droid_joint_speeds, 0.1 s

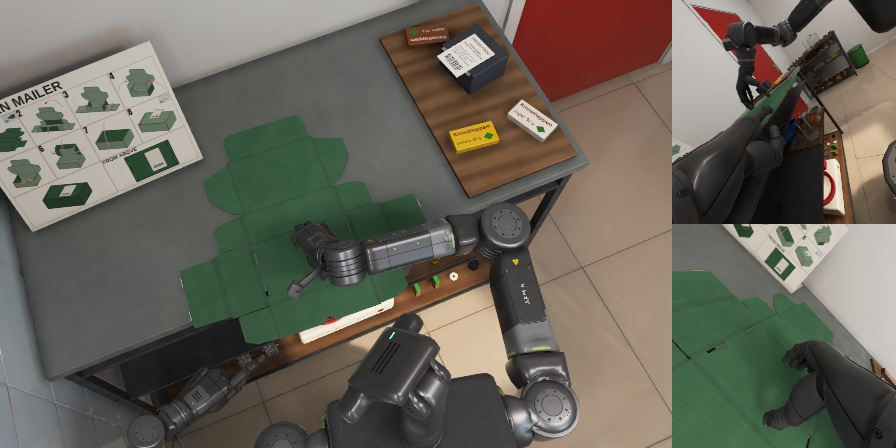R joints 102 5 -82 103 56 -85 72, 465 130 897, 4 2 -100, 91 42 4, 80, tips 15 -1 125, 21 94 125, 4 94 125, -12 95 122, -27 94 108. L joints 93 131 -107 133 149 -47 -93, 238 332 821, 26 -36 -90, -52 73 -44, 0, tips 27 -84 87, 27 -143 97, 5 -40 64, -10 -38 59, -21 -37 55. Torso joints 168. Base. Camera -51 112 2191, 41 -3 -91, -17 -98 -4

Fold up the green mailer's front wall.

[-0.09, -0.02, -0.08, -0.02, -0.12, 0.06, 0.03, 0.17, 0.000, 0.000, 0.000, 0.000, 0.000, 0.000, 0.000, 0.000, 0.000, 0.000, 0.000, 0.000, 0.000, 0.000, 0.000, 0.21, -0.48, -0.63, 0.04, -0.11, 0.67, -0.15, 1.00, 0.000, 0.000, 0.000, 0.000, 0.000, 0.000, 0.000, 0.000, 0.000, 0.000, 0.000, 0.000, 0.000, 0.000, 0.000, 0.000, 0.000, 0.000, 0.00]
